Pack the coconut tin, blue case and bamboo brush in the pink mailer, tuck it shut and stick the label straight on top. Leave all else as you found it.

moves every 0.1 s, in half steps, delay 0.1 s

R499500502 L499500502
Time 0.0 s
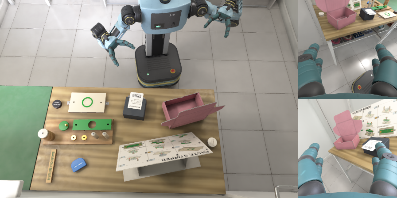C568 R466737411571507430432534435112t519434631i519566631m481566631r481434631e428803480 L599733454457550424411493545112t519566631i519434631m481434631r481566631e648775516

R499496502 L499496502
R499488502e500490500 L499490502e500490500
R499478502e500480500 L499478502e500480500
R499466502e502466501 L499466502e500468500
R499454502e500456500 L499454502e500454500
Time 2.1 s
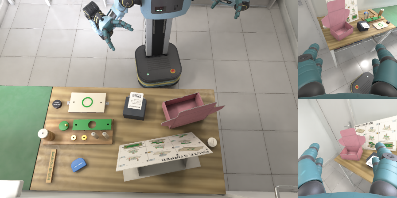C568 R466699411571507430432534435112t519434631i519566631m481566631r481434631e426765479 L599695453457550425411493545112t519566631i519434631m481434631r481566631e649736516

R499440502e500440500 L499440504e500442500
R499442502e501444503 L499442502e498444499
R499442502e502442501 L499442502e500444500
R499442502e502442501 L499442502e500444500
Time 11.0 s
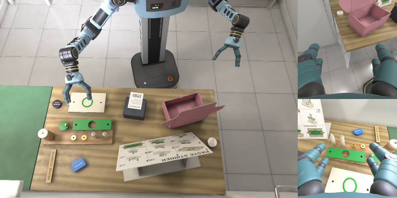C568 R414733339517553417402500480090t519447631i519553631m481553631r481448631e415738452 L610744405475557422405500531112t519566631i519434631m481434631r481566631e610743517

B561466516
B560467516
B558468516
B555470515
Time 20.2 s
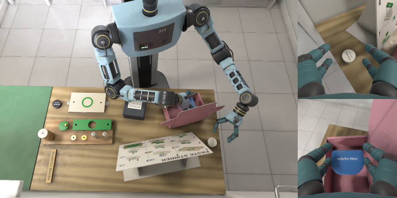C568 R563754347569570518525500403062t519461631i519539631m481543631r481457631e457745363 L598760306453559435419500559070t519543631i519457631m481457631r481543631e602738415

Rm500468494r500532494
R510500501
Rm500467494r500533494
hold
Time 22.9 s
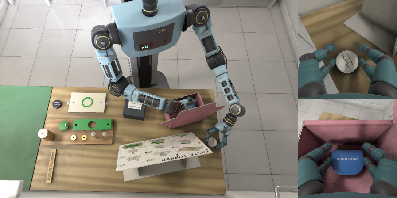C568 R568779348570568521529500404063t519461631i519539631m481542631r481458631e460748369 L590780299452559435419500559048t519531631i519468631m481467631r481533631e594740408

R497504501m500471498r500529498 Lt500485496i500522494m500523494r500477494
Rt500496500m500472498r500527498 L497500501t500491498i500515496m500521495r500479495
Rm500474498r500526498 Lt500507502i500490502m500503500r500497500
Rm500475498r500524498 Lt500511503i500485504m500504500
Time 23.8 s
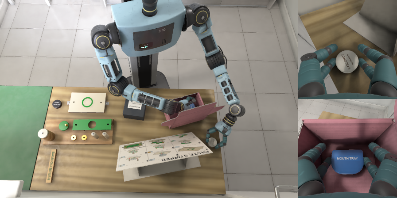C568 R568779348570568521529500404088t519448631i519552631m481543632r481457632e460748369 L590780299453559435419500559041t519528631i519472631m481468632r481532632e593740408

Rm500485499r500514500 Lm500509499
Rm500487500r500512500 Lm500510498r500492499
Rt500498500i500502500m500491500r500508501 Lr500491499
Rm500494501r500506501 Lm500511498
Ri500502500m500496501r500504501 Lm500511498r500490499
Rm500498500r500502500 Lm500512498r500489499
Rm500499500r500501500
Rm500501500r500499500 Lm500513497r500488498
Rm500503500r500497500
Rm500504499r500495499 Lm500514497r500487497
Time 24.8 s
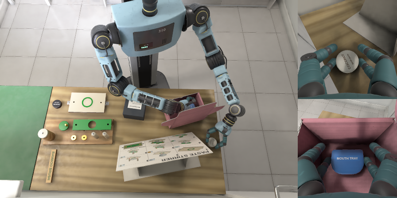C568 R568779348570568521529500404091t519446631i519554631m481545633r481455633e460748369 L590780299453559435419500559041t519528631i519472631m481469631r481531632e593740408

Rm500506499r500493499 Lm500514497
Rm500507499r500493499 Lm500515497r500486497
Rr500495499
R498498499r500497499 Lm500516497r500485497
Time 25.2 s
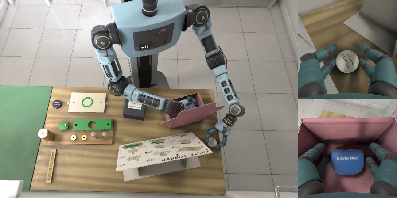C568 R568780348570568521529500404091t519446631i519554631m481551632r481448632e460748369 L590780299452559435419500559041t519528631i519472631m481469631r481531632e593740408

hold
Lm500517496r500484496
R497496501 L497498501
R497484501 L497486501m500518496r500483496
R497464501t500504500i500495500m500497500r500505500 L501468504
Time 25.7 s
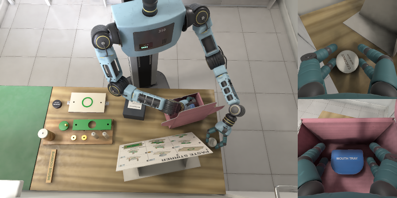C568 R568779348570568521529500404091t519446631i519554631m481553632r481446631e460748369 L590780299453559435419500559041t519528631i519472631m481469631r481531631e593740408

R493432502t500511500i500488500m500489500r500512500 L521454520495498503500m500519496r500482496
R485402501500502500500t500512500i500488500r500512500 L546446538492498504500
R459388503499504504500t500511500i500488500m500490500r500512500 L574456564489498507500m500520495r500481495
R432386503498510506500t500511500i500488500m500490499r500512500 L590466584487498508500
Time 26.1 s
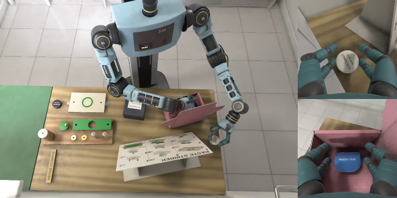C568 R567769348570568521528500404070t519457631i519543631m481544632r481456631e459747368 L594774302452557433419500558041t519529631i519472631m481469631r481531631e596740411

R406394498497514508500t500511500i500488500m500489500r500512500 L595474601486498510500r500480495
R388402495499516508500t500505500i500495500m500489500r500505500 L590474612486500510500m500521495
R378408487499518508500t500505500i500495500m500495500r500505500 L576470622487504508500r500479495
R373414482499520508500t500501500i500499500m500499500r500501500 L561466629489506507500m500522494
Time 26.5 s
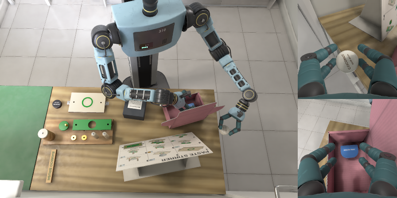C568 R553753347569571515521500402050t519467631i519533631m481533631r481467631e452747365 L608769317450550429418500557041t519529631i519472631m481469631r481531631e601741423

R372422475500522506500t500505499i500492499m500494499r500508499 L538460635489510507500r500478494
R370430468500522506500t500501500i500498500m500498500r500502500 L514454637492514506500m500523494
R366438460500524506500 L480450632495520503500r500477494
R366444454500526506500 L447448622499526502500
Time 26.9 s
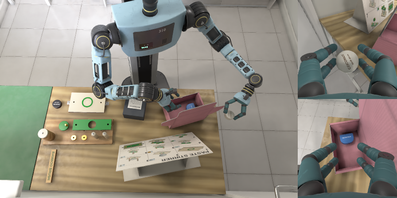C568 R533740343568573506510500400042t519471631i519529631m481530631r481471631e440745363 L614763337446544429421500561041t519529631i519472631m481469631r481531631e603741439

R364454447501528504500 L414452600503530499500m500524493
R363460442501528504500i500501500 L388456579505534497500r500476493
R364468439501530503500 L369464552506534496500m500525493
R364474434499530502500 L358470529506536494500r500475493
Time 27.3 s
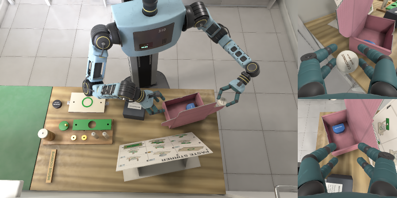C568 R513733334567575497495500400044t519470631i519530631m481530631r481470631e427743364 L602756353436546438430500572041t519529631i519472631m481469631r481531631e602740453

R364482432499532502500 L352478508507536492500
R365488430499534502500 L351484493507534492500m500526493r500474493
R366492428499534502500 L351490478508532490500m500526492
R366498427499536502500 L353496468508532490500r500473492
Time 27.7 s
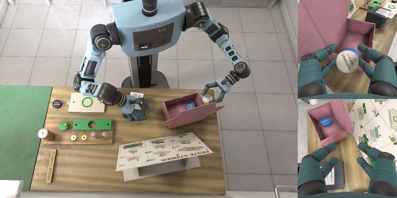C568 R492730323565575486478501402044t519470631i519530631m481530631r481470631e415740368 L579753354429551452445500583041t519529631i519472631m481469631r481531631e602740454

R367502425499536502500 L354498458506530489500m500527492
R367508425499538502500 L356502451506530489500
R368514427500538500500 L362502446504528489500m500528492r500472492
R368518427500538500500 L371504445504526489500m500528491
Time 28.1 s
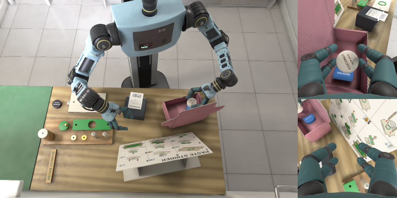C568 R472731311561575474460501408044t519470631i519530631m481530631r481470631e408738374 L557754348425557466459500591041t519529631i519472631m481469631r481531631e603741442

R368522429499540502500e487502527 L394504452501522490500r500471491
R368524429497540501500 L418504462501516492500m500529491
R369528432497542501500 L449502477501510496500
R368530433499542502500 L472500489501506498500r500470491
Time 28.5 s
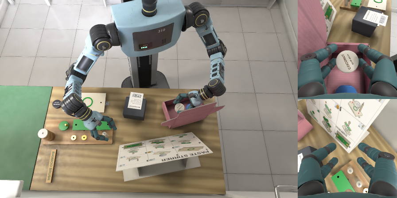C568 R452734300555575462443501418044t519470631i519530631m481530631r481470631e405738379 L541755340425561476469500595041t519529631i519472631m481470631r481531631e599744426

R368534435499544502500 Lm500530490r500470490
R367536437499544502500
R366540439499544502500 Lr500469490
R365542443501546503500 Lm500531490
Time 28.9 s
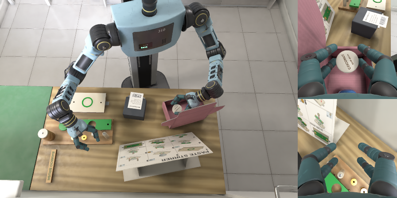C568 R432739289545575451426501433044t519470631i519530631m481530631r481470631e404738381 L539755339425562477471500596041t519529631i519472631m481470631r481531631e597744423

R366544447501546503500
R365546449501548504500 Lm500531489r500468489
R366548454501548504500 Lm500532489
R364548458503550503500 Lr500467489
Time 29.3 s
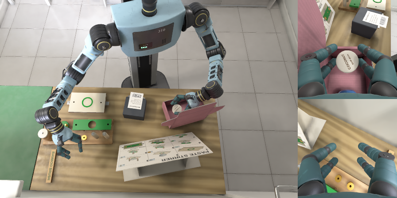C568 R411746280532576443412501452044t519470631i519530631m481530631r481470631e403737380 L539755339425562477471500596041t519529631i519472631m481470631r481531631e597744423

R363550463503550503500
R361550469503550503500 Lm500533488r500467488
R365550475505550504500
R372548481505548504500 Lr500466488
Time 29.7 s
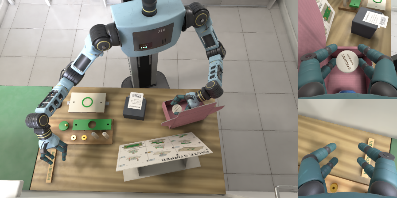C568 R390754273517577438403501475044t519470631i519530631m481530631r481470631e402735378 L539755339425562477471500596041t519529631i519472631m481470631r481530631e597744423

R393540486505542504500 Lm500534488
R416532491503532503500
R447520495501522503500 Lr500465487
Lm500535487
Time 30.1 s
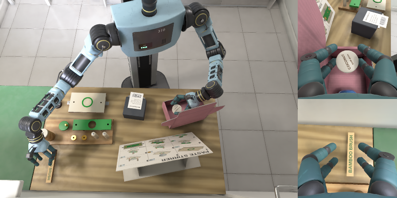C568 R374760270503579438400501496044t519470631i519530631m481530631r481470631e401732374 L539755339425562477471500596041t519529631i519472631m481470631r481530631e597744423

L501498503
Lr500464487
Lm500536486r500464486
hold
Lr500463486
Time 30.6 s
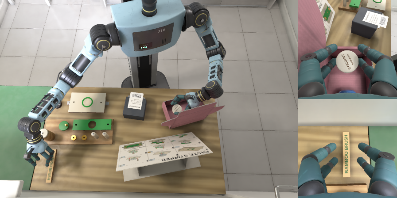C568 R371761270500579438400500500044t519470631i519530631m481530631r481470631e401732373 L539755339425562477471500596041t519529631i519472631m481470631r481530631e597744423

Lm500537486
R503498503 L503500503r500463485
R505496504 L505500504m500537485
Lm500538485r500462485
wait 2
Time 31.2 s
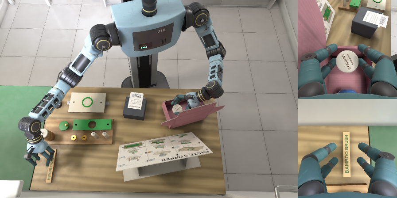C568 R371761270500579438400500500044t519470631i519530631m481530631r481470631e401732373 L539755339425562477471500596041t519529631i519472631m481470631r481530631e598744423

Lm500539484r500462484
Lr500461484
hold
R502504501 L501506503
R501514496 L501522503
R504534487500498500500 L501546503m500540483r500460483
R506556477 L501574503
R506574470 L501592503
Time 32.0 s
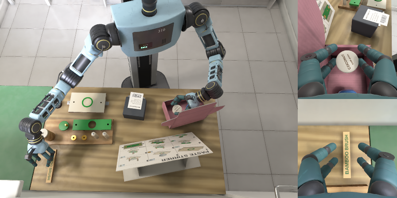C568 R372763269500579438400500500044t519470631i519530631m481530631r481470631e402732373 L539758339425562477471500596041t519529631i519472631m481470631r481530631e597744424

R506582470 L503602503
R505576478t500505500i500495500m500494500r500505500 L503594503
R504562487 L503576505
R504544495t500506500i500495500r500505500 L501552504
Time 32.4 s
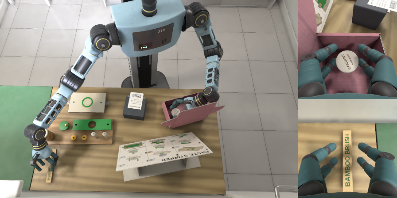C568 R372775265501579439400500499043t519471631i519529631m481529631r481471631e405732368 L539772339424561478471500596041t519529631i519472631m481470631r481530631e595746427

Rt500506500i500495500m500494500r500505500
Rt500506500i500495500m500494500r500505500 L501514503t500512500i500488500m500530489r500470489
R501502503t500506500i500495500m500494500r500505500 Li500487500m500528490r500473490
Rt500506500i500495500m500494500r500505500 Lt500510500m500526491r500474491
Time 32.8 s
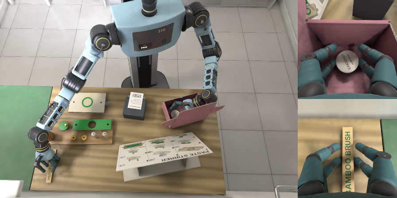C568 R373781264501579438400500499029t519479631i519523631m481522631r481477631e407732366 L539779339424562478471500596045t519531631i519470631m481470631r481530631e593747428

Rt500506500i500495500m500494500r500505500 L501502503i500495500m500524492r500476492
Rt500506500i500495500m500499500r500501500 Lm500522493r500478493
Rt500506499i500495500m500500499 Lm500521493r500479493
Rt500506500i500495500r500500499 L502500501m500519494r500481494
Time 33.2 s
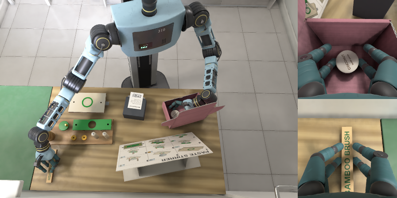C568 R373781264501579438400500499016t519486631i519517631m481519632r481480632e407732366 L539779340425562477471500596065t519541631i519460631m481469631r481531631e593747428

Rt500505500i500495500 Lm500517495r500483495
Rt500505500i500495500 Lm500516496r500485496
Rt500505500i500495500 Lm500514497r500486497
Ri500495500 Lm500512498r500488498
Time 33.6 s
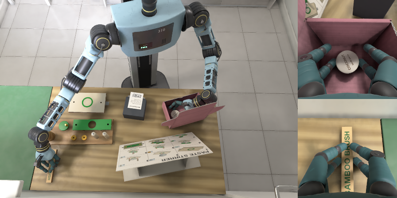C568 R373781264501579438400500499003t519493631i519512631m481520631r481479631e407732366 L539779339425562477471500596065t519541631i519459631m481469630r481531630e593747428

Ri500495500 Lm500510498r500489498
Ri500495500 Lm500508499r500491499
Rt500504498i500495498m500494499r500506499 Lt500502500i500497500m500504500r500495500
Ri500495497 Lm500502500r500497500
Rt500505498i500495497 Li500498500m500499500r500499500
Rm500495498 Lm500498500r500501500
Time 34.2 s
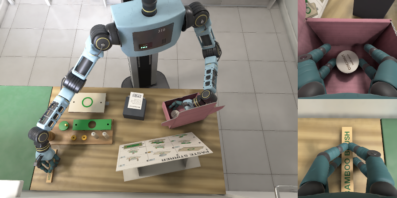C568 R373781264501579438400500499000t519496631i519508631m481519631r481480631e407732366 L539779339425562477471500596069t519542631i519457631m481468631r481532631e593747428

Lm500496500r500503500
Lm500494501r500505501
Ri500495498 Lm500492500r500507500
Lm500493500r500507500
Rt500503499 Lm500495500r500506500
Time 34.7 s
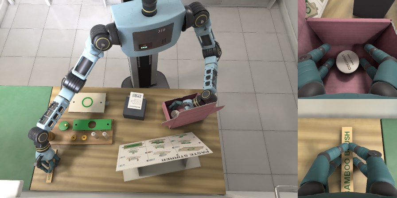C568 R373781264501579438400500499000t519496631i519509631m481519631r481480631e407732366 L539779339425562477471500596069t519543631i519457631m481461631r481538631e593747428

Rm500495499 Lm500497500
hold
Rt500503498i500496498
hold
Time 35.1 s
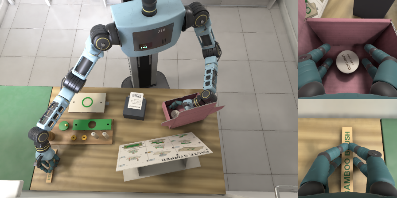C568 R373781264501579438400500499000t519496631i519509631m481519631r481480631e407732366 L539779339425562477471500596069t519543631i519457631m481458631r481542631e593747428

hold
Rt500502499
hold
Ri500496498
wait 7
R501486503 L501482503
R502470501500498500500 L501462503t500494500i500506500m500506500r500494500
R510448501500496500500 L501426503t500488500i500512500m500512500r500488500
R523432501500492500500i500497498 L503398505499496502500t500488500i500512500m500512500
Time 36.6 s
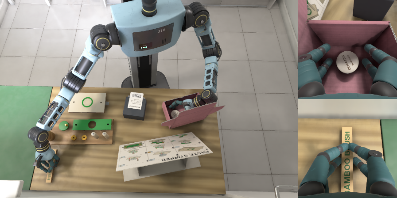C568 R373780264501579439400500499000t519496631i519509631m481519631r481480631e406732366 L539777339425562477471500596067t519542631i519458631m481458631r481542631e594747427

R549428512502488501500e484504522 L508380513497486508500t500488500i500512500m500512500r500488500
R571430521502484501500 L516380522496478513500t500488500i500512500m500512500r500488500
R586446533502486501500t500501499 L517408526497476509500t500498500i500502500m500502500r500498500
R591460538503488499500 L515442526499482504500t500495499i500508498m500508498r500492498
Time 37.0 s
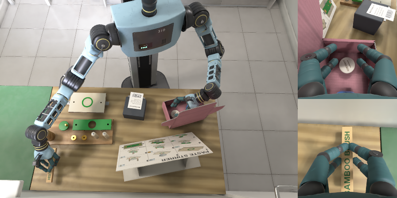C568 R378770264503579439400500494000t519496631i519509630m481519631r481480631e404732369 L540761340425560472466500594037t519526631i519472631m481472631r481528631e597745429

R578474532503490499500 L509472518t500496500i500505500m500505500r500494500
R560486522503492499500t500502499 L505490510500494500500r500495500
R538492513 Lt500500501i500500501m500500501r500499500
R521496507 Lt500494498i500509497m500509497r500491497
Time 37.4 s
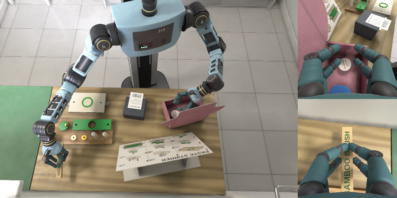C568 R390764269507580440401499488000t519496630i519509630m481519631r481480631e405736375 L542754343426558466458500591026t519521631i519478631m481479631r481521631e599744433

Lt500499500i500501500m500501500r500499500
hold
hold
Ri500496499
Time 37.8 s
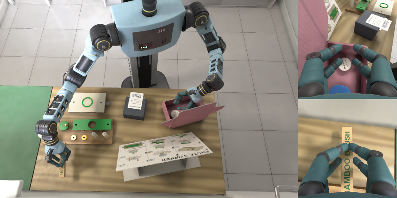C568 R393764270508580441401500487000t519496630i519509630m481519631r481480631e405737375 L542754343426558466458500591023t519519631i519480631m481481631r481519631e599744434

Lt500501500 B499501500
B494506500
B483514499
B472524499
B462533498
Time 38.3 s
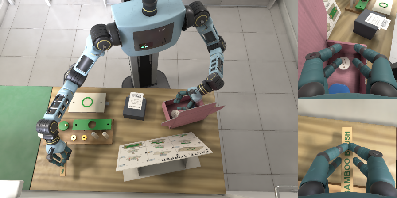C568 R394765272508581441401500487000t519496630i519509630m481519631r481480631e406737379 L543754346426559466458499591024t519520631i519480631m481480631r481520631e601744437

L505496510 B457538498
B456539498
B459536499
B465530499
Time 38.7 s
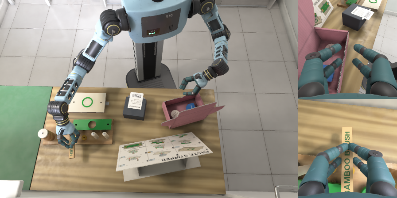C568 R403763296507580441401500487000t519496630i519509630m481519631r481480631e415737401 L552754368426558466458500591024t519520631i519480631m481480631r481520631e610744458

B475521499
B487511499
hold
hold
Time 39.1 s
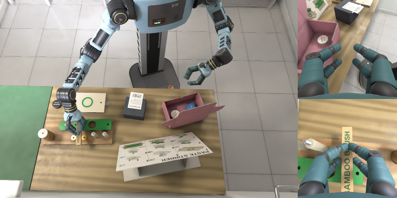C568 R408763310507580440401500488000t519496630i519509630m481519631r481480631e421737414 L558753382426558466459500591024t519520631i519480631m481480631r481520631e616744470

hold
hold
hold
hold
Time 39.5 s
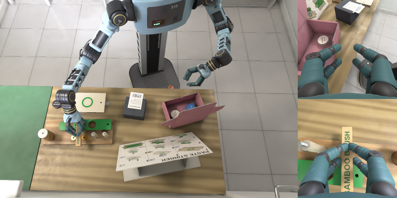C568 R407765308507580441401500488000t519496630i519509630m481519631r481480631e421737414 L557754380426558467459500591024t519520631i519480631m481480631r481520631e616744470

hold
hold
hold
hold
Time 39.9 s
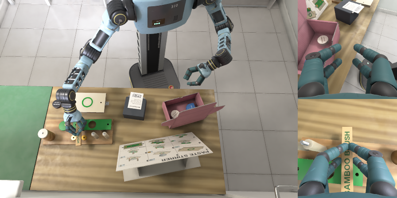C568 R408764309507580441401500488000t519496630i519509630m481519631r481480631e421737414 L558754381426558466459500591024t519520631i519480631m481480631r481520631e616744470

R503494503 L502496501
R508484503498496499500 L509488492500502500500
R516466503496492499500 L517476480500504500500
R530438506494486500500 L533454463500508500500
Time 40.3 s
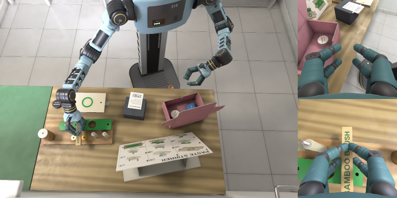C568 R408764309507580441401500487000t519496630i519509630m481519631r481480631e421737414 L558753380426558467459500591024t519520631i519480631m481480631r481520631e616744470

R546416507492478499500 L547432448499510502500
R570404512488470498500 L561412436499510502500
R589406519489462496500 L569400430497510501500
R607418527487456496500 L572394429498508499500
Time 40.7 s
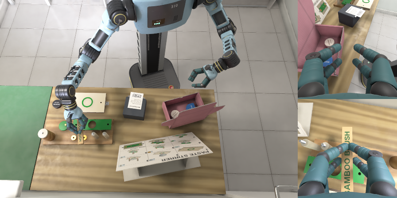C568 R414753309513578439402500478000t519496630i519509630m481519631r481480631e420736414 L564745373424558470463499593024t519520631i519480631m481480631r481520631e618741460

R620436533489452494500 L572392429498506499500
R631456537491450495500 L571392426500504500500
R636474541493450496500 L571392424500504500500
R640488542494450494500 L569394419
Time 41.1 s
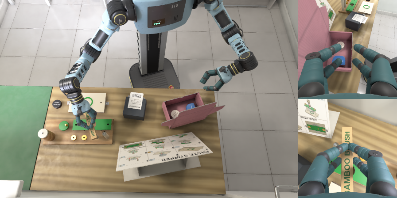C568 R431742313529574439410499456000t519496630i519509630m481519631r481480631e420737415 L575729362423558473467500594024t519520631i519480631m481480631r481520631e620732445

R640498542496452494500i500497498 L564398416497504501500
R640506542497452495500 L557406411
R641510540497452497500 L546416410497504501500
R641514540499452497500i500497499 L533436420
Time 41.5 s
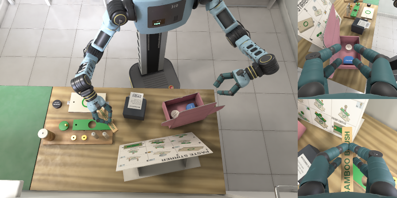C568 R453741319545571446424499435000t519496630i519509630m481519631r481480631e424740415 L585713348422557475470499595024t519520631i519480631m481480631r481520631e619717429

R641518540499452497500 L519456437498502499500
R641520540501452498500 L511474461
R641520540501452498500 L504488480
R641522538502454501500
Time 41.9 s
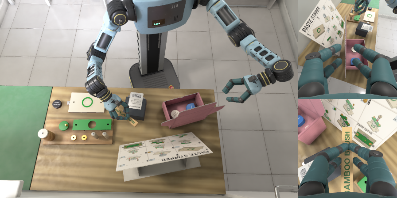C568 R475744325558571459442499418000t519496630i519509630m481519631r481480631e428742414 L590705337421557477472500596024t519520631i519480631m481480631r481520631e614701419

R642522536501454503500
R642522536501454503500
R642520536501454503500
R642520536501454503500
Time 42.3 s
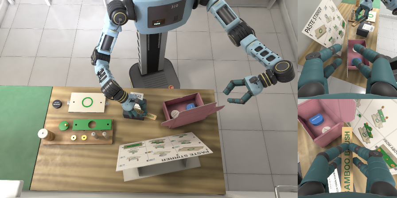C568 R497747331565572474464499407000t519496630i519509630m481519631r481480631e434743408 L590704336421557476471500596024t519520631i519480631m481480631r481520631e613700418

R642518534501454504500
R645518533500454506500i500496499
R645516533500454506500
R645514533499454508500
